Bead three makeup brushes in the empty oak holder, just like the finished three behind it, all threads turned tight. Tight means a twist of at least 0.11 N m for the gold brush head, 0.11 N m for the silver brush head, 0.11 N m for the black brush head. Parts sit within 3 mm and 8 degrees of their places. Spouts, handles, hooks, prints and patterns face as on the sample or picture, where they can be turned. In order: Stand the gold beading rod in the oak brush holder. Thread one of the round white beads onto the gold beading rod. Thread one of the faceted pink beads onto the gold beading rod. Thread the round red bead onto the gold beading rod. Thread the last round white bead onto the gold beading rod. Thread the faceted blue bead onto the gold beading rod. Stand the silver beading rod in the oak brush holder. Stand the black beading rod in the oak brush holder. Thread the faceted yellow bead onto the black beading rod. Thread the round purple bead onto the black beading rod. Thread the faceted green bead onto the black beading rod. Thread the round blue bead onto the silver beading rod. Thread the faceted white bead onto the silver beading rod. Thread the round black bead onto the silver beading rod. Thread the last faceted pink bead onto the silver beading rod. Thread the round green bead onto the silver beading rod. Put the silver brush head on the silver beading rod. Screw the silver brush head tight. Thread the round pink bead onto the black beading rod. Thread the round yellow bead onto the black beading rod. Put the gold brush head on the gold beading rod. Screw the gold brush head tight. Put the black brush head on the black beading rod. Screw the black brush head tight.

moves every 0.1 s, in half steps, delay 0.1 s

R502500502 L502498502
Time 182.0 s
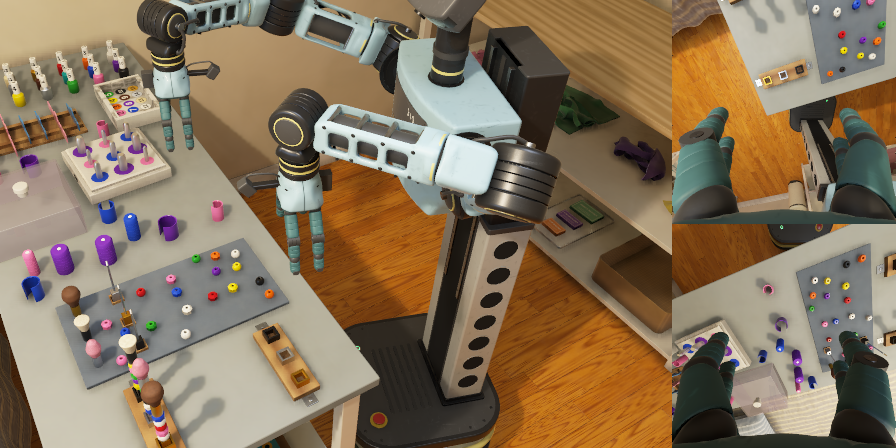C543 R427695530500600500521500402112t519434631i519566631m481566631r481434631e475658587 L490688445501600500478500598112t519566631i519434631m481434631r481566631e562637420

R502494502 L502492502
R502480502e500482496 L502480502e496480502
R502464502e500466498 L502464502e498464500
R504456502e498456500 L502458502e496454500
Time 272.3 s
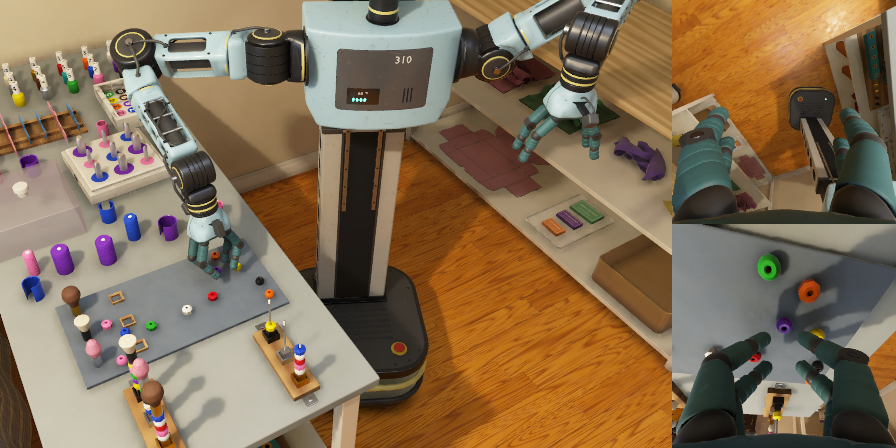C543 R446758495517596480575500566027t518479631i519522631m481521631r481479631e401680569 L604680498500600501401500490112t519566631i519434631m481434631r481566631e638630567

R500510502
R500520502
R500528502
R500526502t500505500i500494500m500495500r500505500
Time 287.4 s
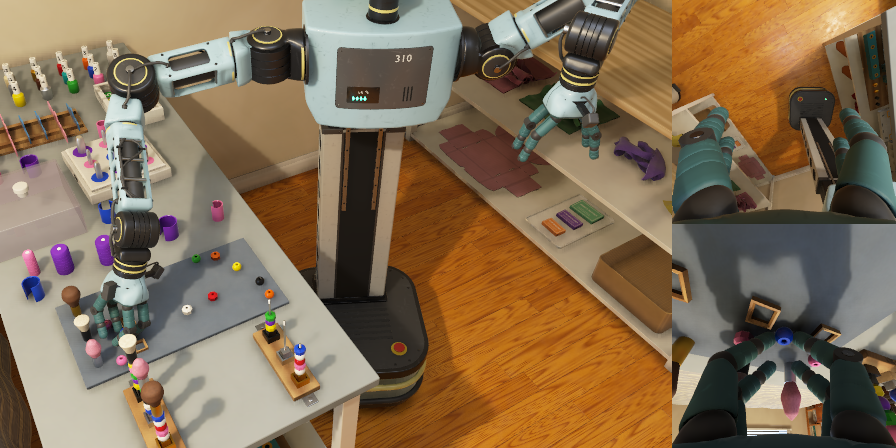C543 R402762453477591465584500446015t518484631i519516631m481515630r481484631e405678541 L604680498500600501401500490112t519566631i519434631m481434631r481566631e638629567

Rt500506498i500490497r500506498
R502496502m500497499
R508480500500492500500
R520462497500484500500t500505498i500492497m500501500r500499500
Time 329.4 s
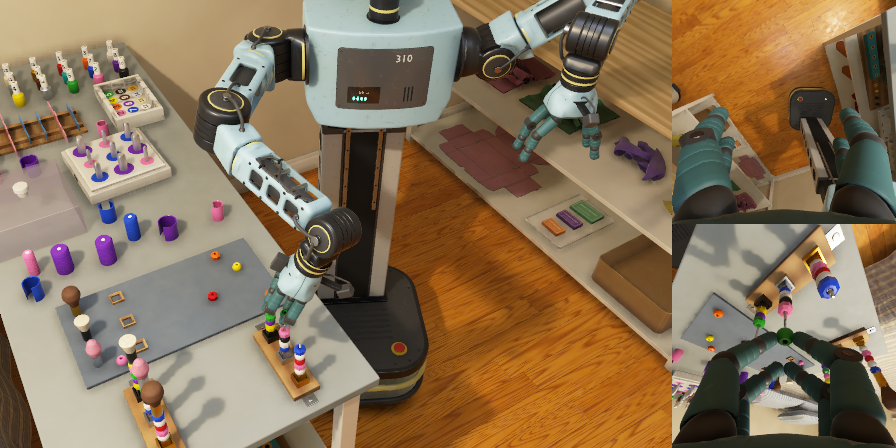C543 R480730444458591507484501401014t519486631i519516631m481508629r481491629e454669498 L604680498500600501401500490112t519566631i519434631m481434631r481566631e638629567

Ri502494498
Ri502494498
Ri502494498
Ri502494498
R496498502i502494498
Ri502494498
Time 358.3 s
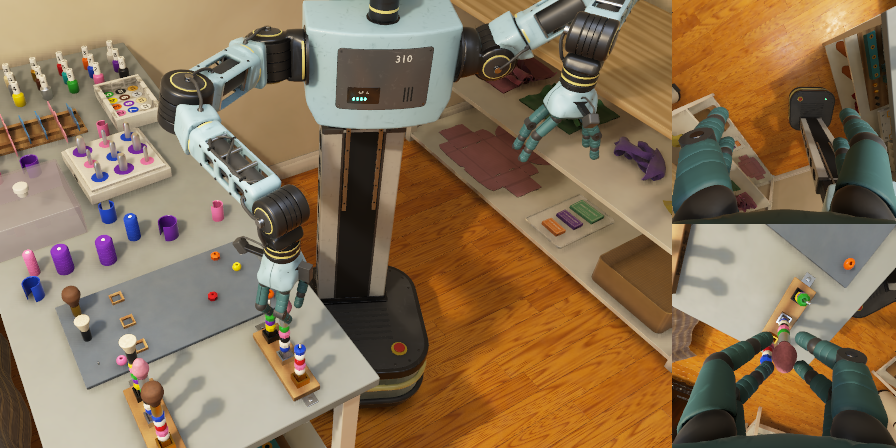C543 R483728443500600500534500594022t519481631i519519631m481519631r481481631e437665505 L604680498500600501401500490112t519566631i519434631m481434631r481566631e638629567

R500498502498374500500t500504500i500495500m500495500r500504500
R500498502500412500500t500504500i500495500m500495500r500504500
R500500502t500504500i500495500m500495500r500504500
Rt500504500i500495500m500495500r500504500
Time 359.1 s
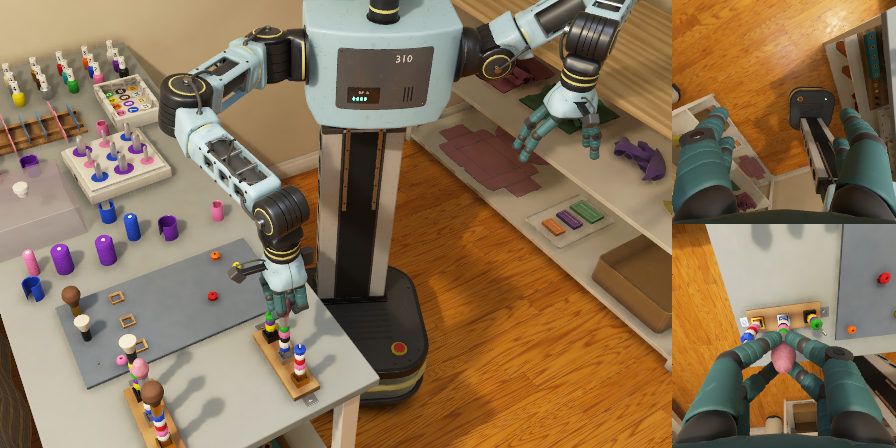C543 R483728443500600500464500593001t519491631i519508631m481508631r481490631e437666505 L604680498500600501401500490112t519566631i519434631m481434631r481566631e638629567

R500498502500632500500t500504500r500504500
R500498502500634500500t500501500m500497499r500501500
R500498502500634500500t500505497i500491496m500491496r500507497e506492498
R500498502500634500500t500508496i500486494m500486494r500511495
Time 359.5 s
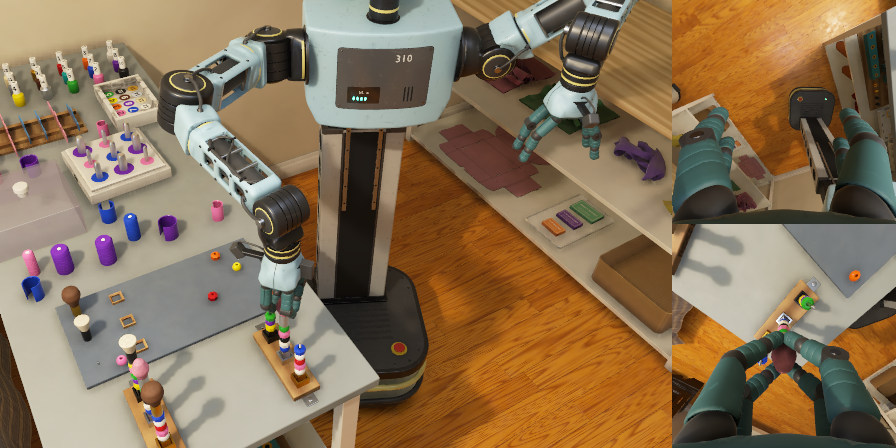C543 R483728443500600500540500592000t519493632i519507632m481507632r481492631e437665505 L604680498500600501401500490112t519566631i519434631m481434631r481566631e638629567

R500498502500634500500t500510496i500485493m500485493r500513494
R500498502500634500500e506494498
R498498502500634500500m500486493
R498498502500634500500r500513494
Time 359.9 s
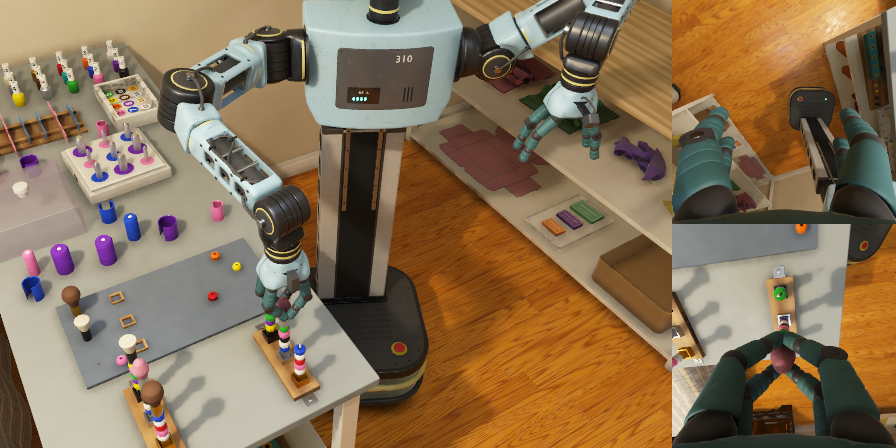C543 R483729443500600500595500532000t519494631i519505631m481504631r481493631e438664505 L604680498500600501401500490112t519566631i519434631m481434631r481566631e638629567

R500498502500634500500e506494498
R500498504498634500500
R500498504498634500500e506488498
R500498502500634500500
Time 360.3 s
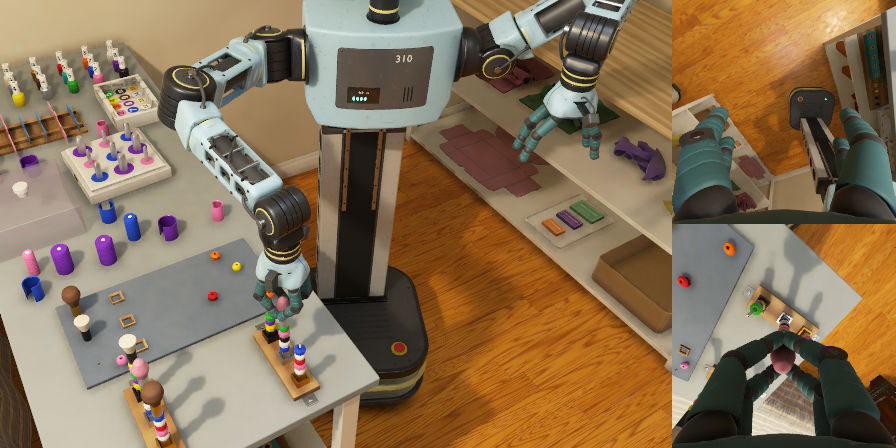C543 R483729443499600500588501452000t519494631i519505631m481504631r481493631e438663505 L604680498500600501401500490112t519566631i519434631m481434631r481566631e638629567

R500498502500634500500
R498498502500634500500e508490498
R498498502500634500500
R498498502498634500500
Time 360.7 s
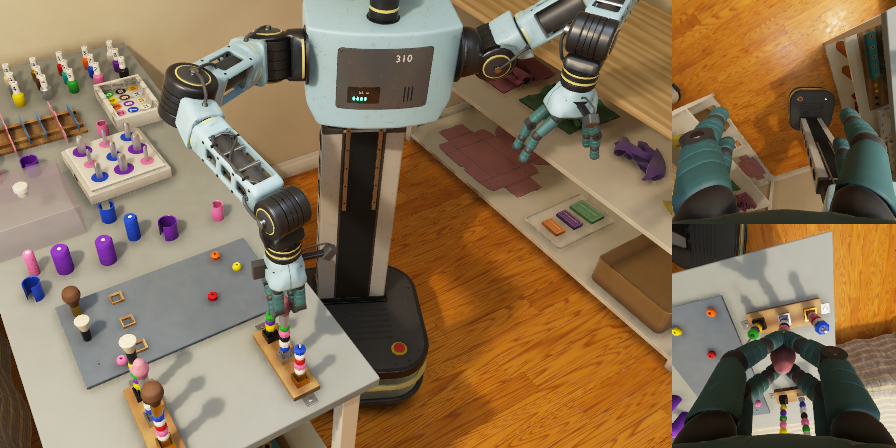C543 R483729443499600501523501403000t519494631i519505631m481504631r481493631e439661505 L604680498500600501401500490112t519566631i519434631m481434631r481566631e638629567

R500498502498634500500e504492500
R500498504498636500500
R500498504500636500500e506490500
R500498502500634500500
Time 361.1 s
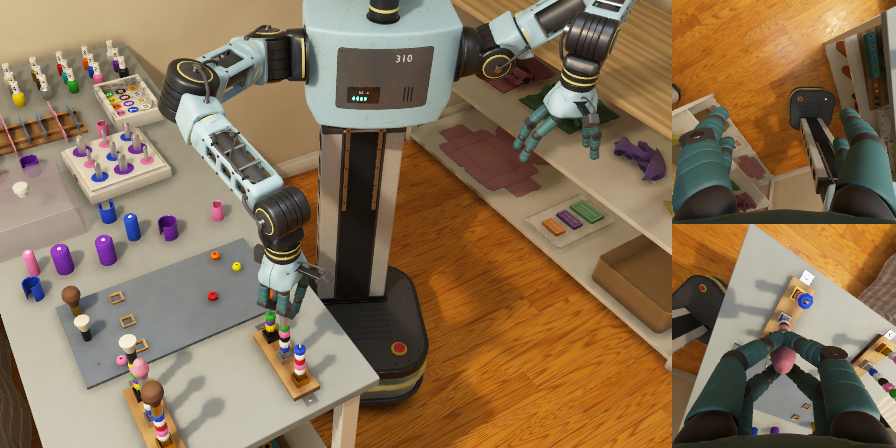C543 R483729443499600500443500418000t519494631i519505631m481504631r481493631e440659505 L604680498500600501401500490112t519566631i519434631m481434631r481566631e638629567

R500498502500634500500e508488500
R500498502500634500500
R498498504500634500500
R498498502498634500500e508486500
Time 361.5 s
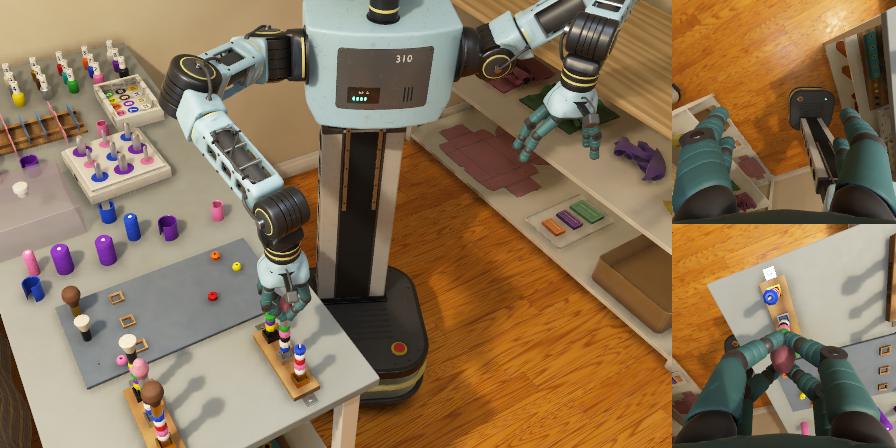C543 R483729443500600501401500487000t519494631i519505631m481504631r481493631e440657505 L604680498500600501401500490112t519566631i519434631m481434631r481566631e638629567

R498498502498626500500
R500498502500588500500t499504497i500492495m500493495r500507496
R500498502500544500500t499494499i500504499m500505499r500496499
Rt500488500i500513500m500513500r500489500
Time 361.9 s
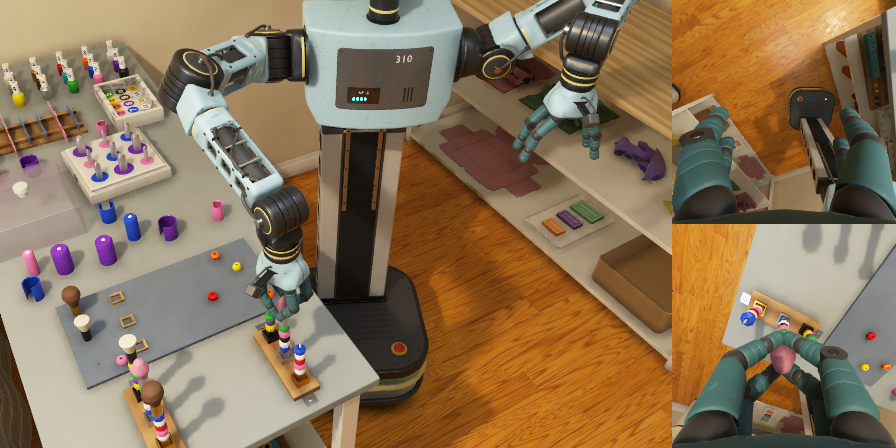C543 R483728443500600500418500558000t519494631i519505631m481505631r481493631e441655505 L604680498500600501401500490112t519566631i519434631m481434631r481566631e638629567

Rt500489500i500513500m500513500r500488500
Rt500491501r500490501
Rt500495500m500505500r500493500
Rt500498500i500502500r500497500
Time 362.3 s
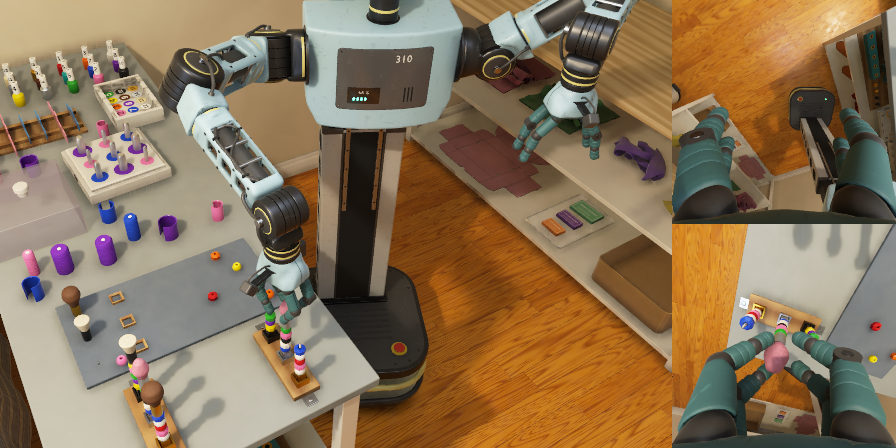C543 R483728443500600500422500562019t519482631i519517631m481517631r481482631e441655505 L604680498500600501401500490112t519566631i519434631m481434631r481566631e638629567

Rt500501500r500500501
Rr500501500
hold
Rr500501500
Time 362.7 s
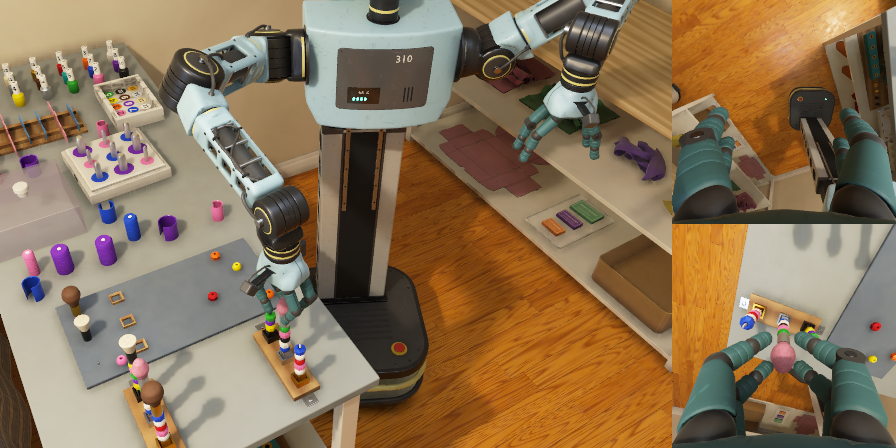C543 R483728443500600500422500562022t519481631i519519631m481519631r481480631e441655505 L604680498500600501401500490112t519566631i519434631m481434631r481566631e638629567

hold
hold
hold
R500498504500454500500
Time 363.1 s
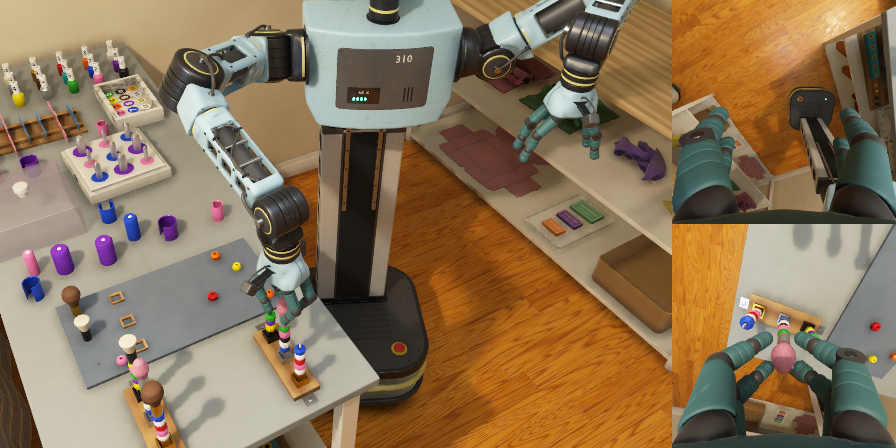C543 R483728443500600500422500562022t519481631i519519631m481519631r481481631e441655505 L604680498500600501401500490112t519566631i519434631m481434631r481566631e638629567

R500498504500408500500e500506498
R500500502500376500500
R498500502500368500500
R498500502500366500500
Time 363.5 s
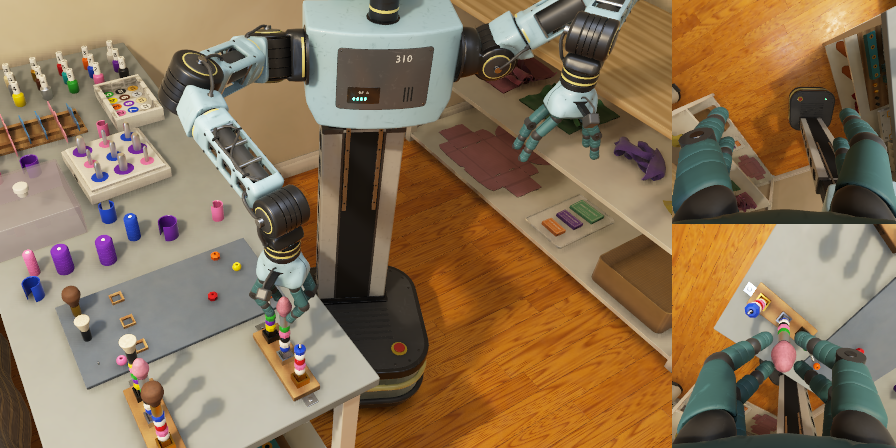C543 R483728443500600500403500523022t519481631i519519631m481519631r481481631e441656505 L604680498500600501401500490112t519566631i519434631m481434631r481566631e638629567

R498498502500366500500e498512498
R500498502500366500500
R500498502500366500500
R500498502500366500500e500508498
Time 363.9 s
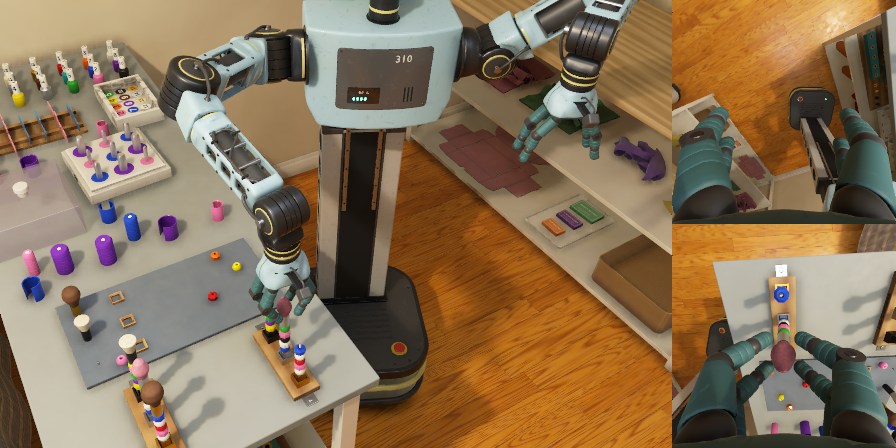C543 R483728443500600500418500443022t519481631i519519631m481519631r481481631e440659505 L604680498500600501401500490112t519566631i519434631m481434631r481566631e638629567

R498500502500366500500
R498498502500366500500
R500500502500366500500e500510498
R500500502500366500500
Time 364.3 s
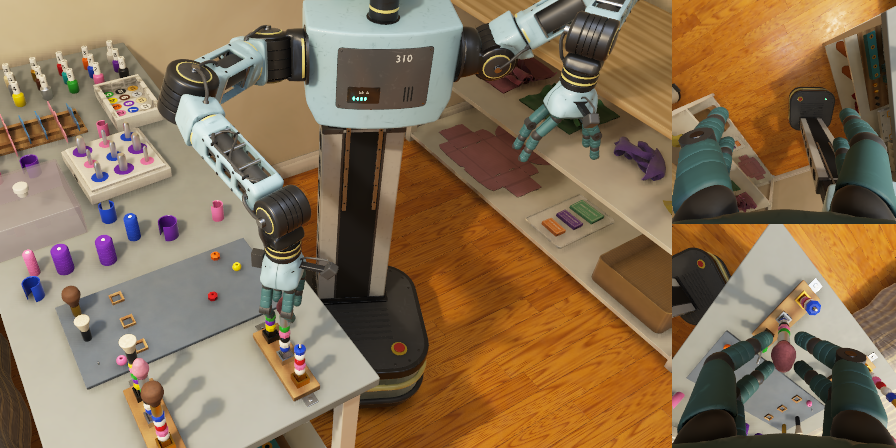C543 R483728443499600500487500401022t519481631i519519631m481519631r481481631e439660505 L604680498500600501401500490112t519566631i519434631m481434631r481566631e638629567

R500500502500366500500
R498498502500366500500e500508498
R500498504500366500500
R500498504500366500500
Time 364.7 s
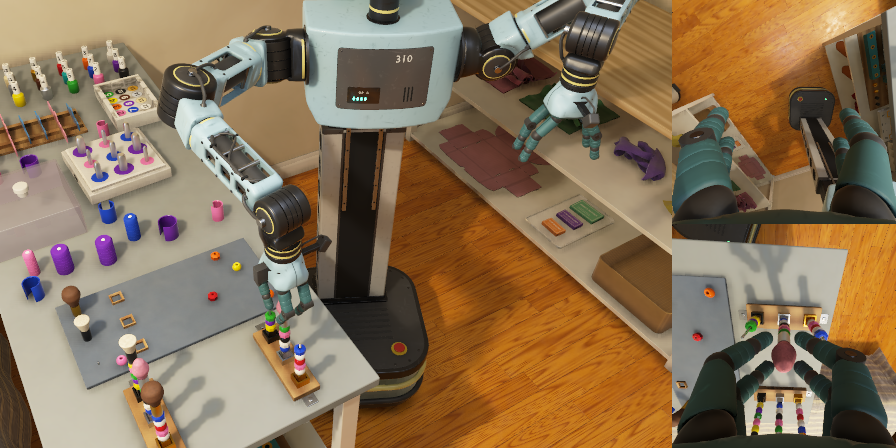C543 R483728443500600500565500424022t519481631i519519631m481519631r481481631e438662505 L604680498500600501401500490112t519566631i519434631m481434631r481566631e638629567

R500500504500366500500e500508498
R500500502500366500500
R500500502500366500500
R498498502500366500500e502504498
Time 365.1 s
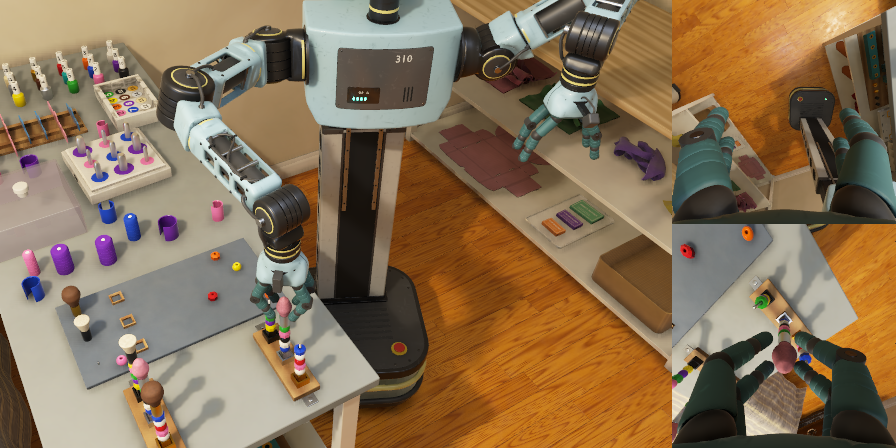C543 R483728443500600500600500497022t519481631i519519631m481519631r481481631e438663505 L604680498500600501401500490112t519566631i519434631m481434631r481566631e638629567

R498498502500366502500
R498498502500366500500
R500500502500366500500
R500498502500366500500e502506498
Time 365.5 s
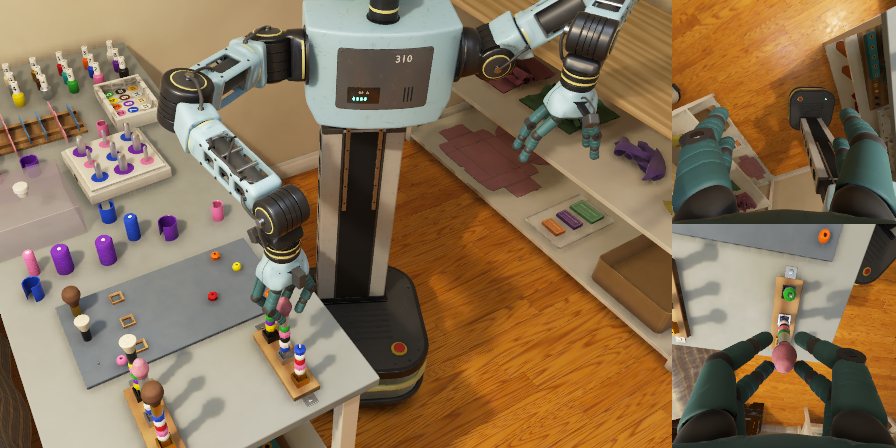C543 R483728443500600500569500572022t519481631i519519631m481519631r481481631e438664505 L604680498500600501401500490112t519566631i519434631m481434631r481566631e638629567

R500498502498366500500t500505500i500495500m500496500r500505500
R500498502498366500500
R498500502500374500500t500505500m500496500r500505500e502502500
R500500502500412500500t500505500i500495500m500496500r500505500
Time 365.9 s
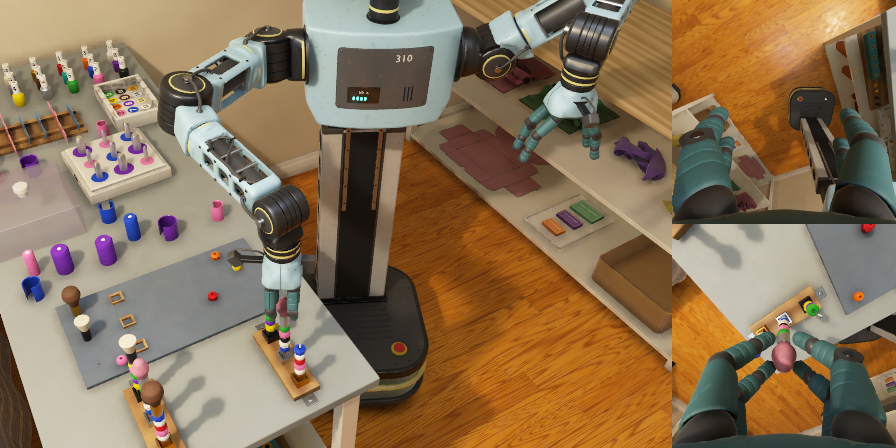C543 R483728443500600500493500600015t519485631i519516631m481517631r481484631e437666505 L604680498500600501401500490112t519566631i519434631m481434631r481566631e638629567

R500500502500456500500t500505500i500495500m500496500r500505500
Rt500505500m500496500r500505500
R500498502500506500500t500505500i500495500m500496500r500505500
R500498502500546500500t500505500i500495500m500496500r500505500
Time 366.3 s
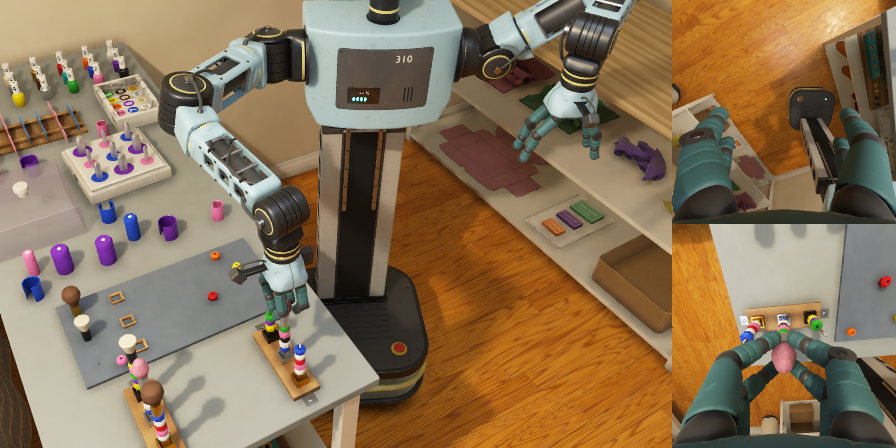C543 R483729443500600500456500590004t519490631i519511631m481512631r481489631e437666505 L604680498500600501401500490112t519566631i519434631m481434631r481566631e638629567

R500498502500590500500t500504500i500495500m500496500r500505500
R498500502500622500500i500499500m500495500r500501500e502496500
R498500502500632500500m500495500
R500498502500634500500t500505498i500494498m500496498r500505498
